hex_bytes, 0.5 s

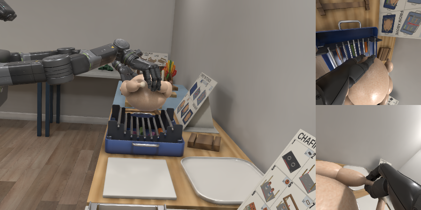R 9 222 1345, 37 91 -17, 76 -41 -51, 0, tips 13 41 123, 22 54 126, 5 50 123, -13 48 122, -28 49 109. L -50 239 1576, 65 1 -76, -18 -97 -17, 37, tips 69 -88 86, 33 -135 105, 6 -144 111, -21 -135 106, -47 -114 93. Base. Camera 1349, 2 21 98, 100 -8 0

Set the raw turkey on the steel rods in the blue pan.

7ED79691882F7DA7FAFFF8008008008008008008008008008008008008008008007BD6E880980E7EC7D3C448008008007FB7FC7F98047F2804800800800800800800800800800
